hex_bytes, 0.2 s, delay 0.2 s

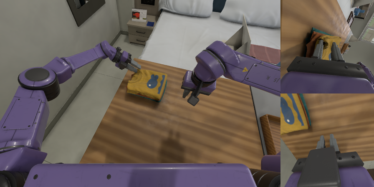R 199 417 261, 4 99 13, 95 0 -32, 20. L -19 527 518, 80 61 -4, 60 -80 -2, 29. Base. Head 0 57. Camera 608, 0 84 54, 100 0 0

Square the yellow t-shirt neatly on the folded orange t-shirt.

800800800800800800CAA80D81382094480B7ECB22800800800800800
